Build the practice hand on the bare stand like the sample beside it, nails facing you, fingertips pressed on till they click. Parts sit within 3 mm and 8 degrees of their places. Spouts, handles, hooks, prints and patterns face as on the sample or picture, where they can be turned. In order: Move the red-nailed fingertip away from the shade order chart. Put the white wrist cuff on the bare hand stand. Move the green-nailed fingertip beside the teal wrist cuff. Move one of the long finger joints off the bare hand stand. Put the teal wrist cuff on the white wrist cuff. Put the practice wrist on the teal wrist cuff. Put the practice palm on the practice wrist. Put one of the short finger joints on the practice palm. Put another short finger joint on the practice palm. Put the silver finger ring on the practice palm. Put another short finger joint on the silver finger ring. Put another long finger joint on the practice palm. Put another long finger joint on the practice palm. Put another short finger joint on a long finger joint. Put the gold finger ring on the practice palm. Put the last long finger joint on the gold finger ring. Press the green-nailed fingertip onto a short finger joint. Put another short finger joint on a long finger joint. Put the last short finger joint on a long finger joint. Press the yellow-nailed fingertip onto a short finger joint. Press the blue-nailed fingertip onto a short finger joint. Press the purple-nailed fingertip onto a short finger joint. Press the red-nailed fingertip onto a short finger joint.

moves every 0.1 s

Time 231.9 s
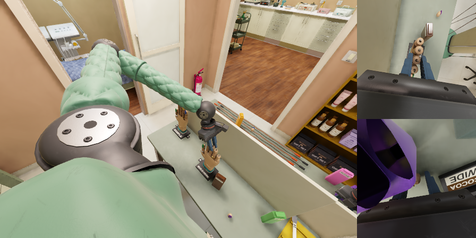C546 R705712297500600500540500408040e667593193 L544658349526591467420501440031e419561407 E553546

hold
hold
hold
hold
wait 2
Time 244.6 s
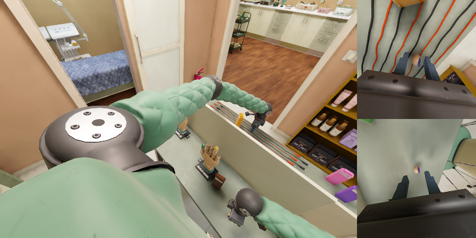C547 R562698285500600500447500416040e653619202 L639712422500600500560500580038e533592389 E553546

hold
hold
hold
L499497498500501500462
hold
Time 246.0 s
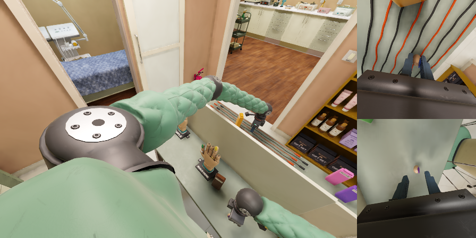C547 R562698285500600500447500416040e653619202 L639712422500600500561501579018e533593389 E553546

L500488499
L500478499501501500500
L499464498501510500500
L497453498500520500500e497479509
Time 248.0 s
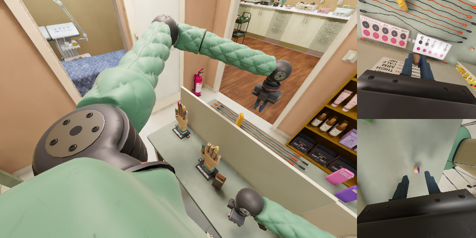C547 R563697285500600500447500416040e654619202 L602626387501600501561500421018e483541413 E553546

L460484462499529501500
L458488461499529501500e476496502
L458491460500529501500e479495501
L459493460500529501500e481500501
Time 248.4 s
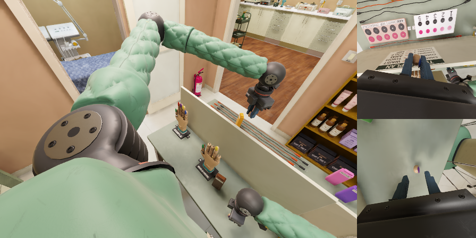C547 R563697285500600500447500415040e654619202 L585622371500600501522501403018e470539414 E553546

L458496459499529501500e480503501
L457497459499529500500e479503500
L457503459500529500500e482505500
L458507460500529501500e487506500
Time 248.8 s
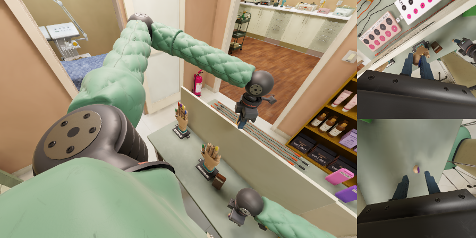C547 R563698285500600500447500415040e654619202 L567622355501600501479501402018e460540414 E553546

L461517463500529501500e491511500
L466528467500529501500e495516501
L473538473500529501500e500519502
L480545480500528500500e506520501
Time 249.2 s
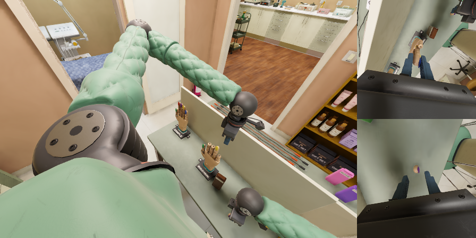C546 R564697286500600500447500415040e655619203 L554635342500600501439500420018e457545415 E553546

L488547487499526500500e509521501
Re500499500 L493543492500523500500e511518501
L497534496500514500500e511516500
L499521498500505500500e507511500
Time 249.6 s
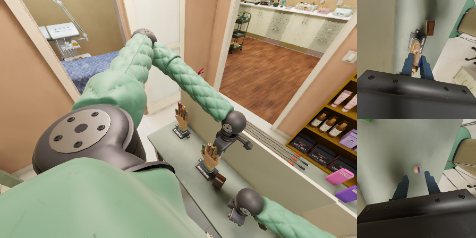C547 R563698285500600500447500415040e654619202 L551652340500600500421500439018e460553415 E553546

L499510498e504506500
Le503501500
hold
L500499499
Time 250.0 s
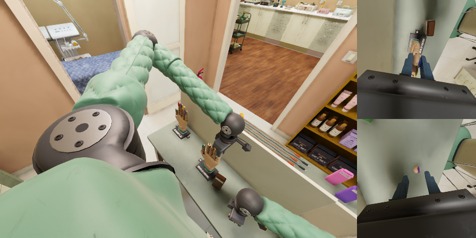C547 R563698285500600500447500416040e654619202 L551655340500600500420500440018e461555415 E553546

R500500499
R500505499 L500503498500501500500
R499511499 L500506498
R499515499 L500508498
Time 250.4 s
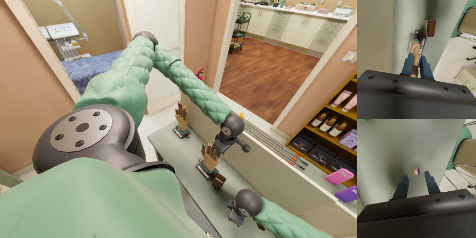C547 R563701286500600500447500415040e654620202 L551657340500600500420500440018e461556415 E553546

R500517499500501500500 L500508498
R500519498 L500508499
R499518498 L499509499
R499515499 L499512499
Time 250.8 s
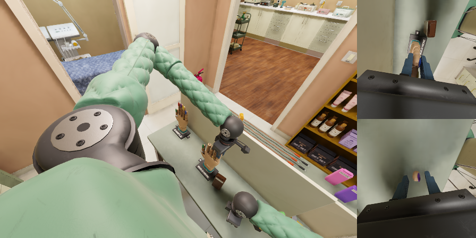C546 R563710286500600500446500416040e652624202 L551659340500600500420500441018e462557416 E553546

R500511500 L499513499
R501506500 L499512499
hold
R500499499 L499510499500500500500
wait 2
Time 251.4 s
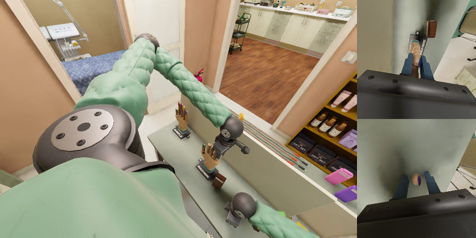C546 R564712286500600500446500416040e651626202 L551660340500600500420500441018e463558416 E553546

L498506500
L498502500
L499499499
L499496498
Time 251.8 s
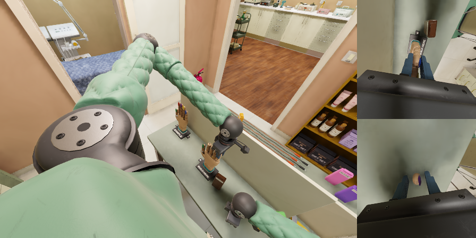C546 R563712286500600500446500416040e651625202 L551660340500600499420500441018e461558415 E553546

L499495498
hold
hold
hold
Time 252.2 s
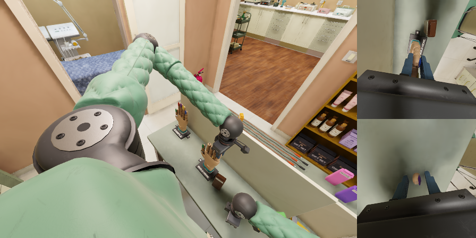C547 R563712285500600500446500416040e651625201 L551659340500600500420500441018e461557415 E553546

hold
L500500498
L501502499
hold
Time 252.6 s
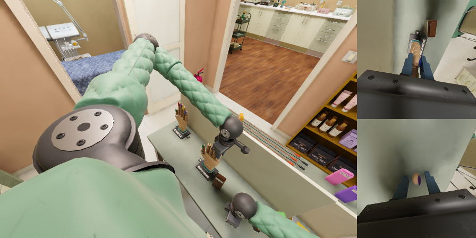C547 R563712285500600500446500416040e651625201 L551660340500600500420500441018e462558415 E553546

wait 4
L500500498
hold
hold
R500499499500500500460 L499500498500499500520
hold
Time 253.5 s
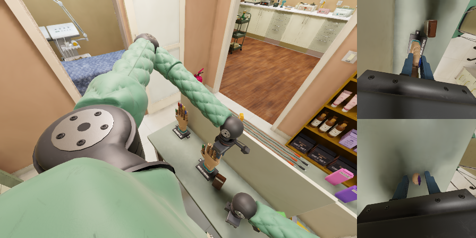C546 R563712286500600500446500416040e651625201 L551660340500600500420500440018e462558415 E553546

L500500499500500500500
hold
hold
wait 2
L499499498
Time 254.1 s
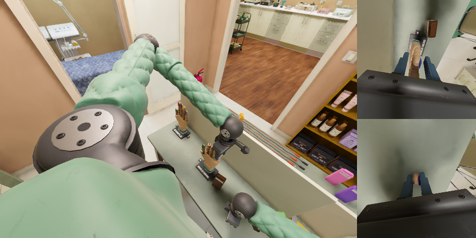C547 R563712286500600500446500416018e651625201 L551660340500600500420500440038e462558415 E553546

Le505497500
L500493498
L500484498
R500493499 L500471499
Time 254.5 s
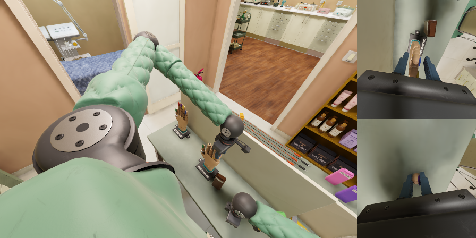C547 R563712285500600500446500416018e651625201 L551657340500600500420500440038e462556415 E553546

R499484499 L500459499
R499471499500501500500e507486505 L503452499e495477500
R499460499500502500500 L509449500e500474500
R499452501500504500500 L519453503
